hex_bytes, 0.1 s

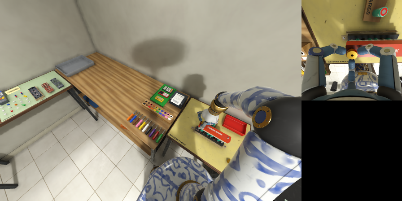R 345 612 304, 0 100 0, 37 0 -93, 31, tips 0 -24 132, 20 12 132, -20 11 132. Base. Camera 1504, 0 77 63, 100 0 0

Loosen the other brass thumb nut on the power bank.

8088027F78017FF7F2CE18008238007E67F28018167F7801800800800
